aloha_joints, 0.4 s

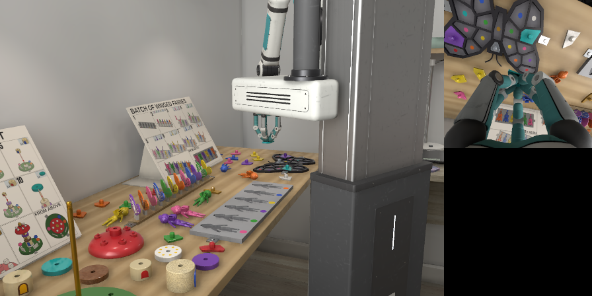R joints 24 40 113 1 27 -109, 496 -192 120, 0 1 -100, 11 99 1, 7, tips 0 -12 145, 11 -4 145, 7 9 145, -6 9 145, -11 -3 145. Torso joints 765. Base. Camera -652 801 407, 81 -55 -21, -57 -82 -2
[0.421, 0.706, 1.967, 0.022, 0.470, -1.901, 0.05, 0.000, -0.012, 0.145, 0.011, -0.004, 0.145, 0.007, 0.009, 0.145, -0.006, 0.009, 0.145, -0.011, -0.003, 0.145, 0.765, 0.000, 0.000, 0.000]

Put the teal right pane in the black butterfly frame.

[0.602, 0.904, 1.722, 0.001, 0.510, -2.048, 0.00, 0.000, 0.002, 0.136, -0.009, 0.003, 0.131, -0.005, -0.007, 0.132, 0.005, -0.008, 0.131, 0.009, 0.003, 0.131, 0.765, 0.000, 0.000, 0.000]
